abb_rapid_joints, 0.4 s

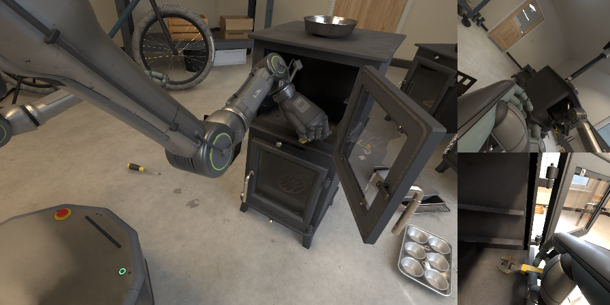R joints 33 10 74 -33 -97 113, 740 -419 517, 42 -13 -90, -28 -96 0, 5, tips 21 39 128, 22 70 130, 7 53 75, -12 51 67, -26 50 60. L joints 5 4 96 86 -52 14, 580 72 602, 0 -100 0, -100 0 1, 19, tips 20 -30 128, 20 -82 130, 7 -51 88, -12 -48 78, -26 -47 71. Torso joints 461. Camera 55 -580 921, 66 46 -59, 59 -81 3
T_ROB_R: MoveAbsJ [33.4,9.9,74.1,-32.8,-97.1,113.3], vmax, fine, tool0;
T_ROB_R: g_MoveTo 4.7;
T_ROB_R: Set_thumb [20.9,39.1,128.1];
T_ROB_R: Set_index [21.6,69.9,130.0];
T_ROB_R: Set_middle [7.5,53.3,74.8];
T_ROB_R: Set_ring [-11.8,51.1,66.6];
T_ROB_R: Set_little [-25.9,49.8,60.3];
T_ROB_L: MoveAbsJ [4.7,4.3,96.4,85.6,-51.9,14.0], vmax, fine, tool0;
T_ROB_L: g_MoveTo 19.2;
T_ROB_L: Set_thumb [20.2,-29.6,128.0];
T_ROB_L: Set_index [20.3,-82.0,129.5];
T_ROB_L: Set_middle [7.5,-51.4,88.1];
T_ROB_L: Set_ring [-11.8,-47.7,78.5];
T_ROB_L: Set_little [-25.7,-46.8,70.7];
Set_torso [461.5];

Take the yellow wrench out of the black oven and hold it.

T_ROB_R: MoveAbsJ [26.5,8.4,86.9,-32.3,-94.8,102.6], vmax, fine, tool0;
T_ROB_R: g_MoveTo 0.0;
T_ROB_R: Set_thumb [23.7,63.0,114.5];
T_ROB_R: Set_index [26.5,47.2,115.2];
T_ROB_R: Set_middle [7.5,53.2,75.1];
T_ROB_R: Set_ring [-11.8,50.7,66.5];
T_ROB_R: Set_little [-25.2,49.4,60.9];
T_ROB_L: g_MoveTo 19.6;
T_ROB_L: Set_thumb [20.0,-29.6,128.0];
T_ROB_L: Set_index [19.9,-81.8,129.3];
T_ROB_L: Set_middle [7.5,-51.4,87.9];
T_ROB_L: Set_ring [-11.9,-47.5,77.7];
T_ROB_L: Set_little [-25.5,-46.6,69.9];
